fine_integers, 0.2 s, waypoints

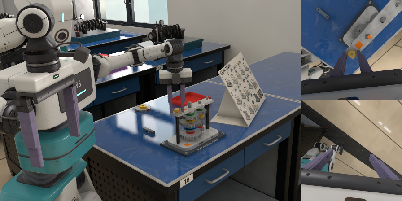R 333 -384 397, 0 0 -100, 0 -100 0, 128. L 371 374 186, 1 0 -100, 93 37 1, 36. Base. Camera 769 -944 731, -34 88 -34, 94 34 -6
33264,-38449,39746,31416,-25,5,12800,37054,37406,18611,17631,25944,47,3605,0,0,0

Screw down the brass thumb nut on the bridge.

33188,-38548,39697,31417,-23,3,12800,37103,37416,18633,17584,25980,41,1305,-56,0,-1
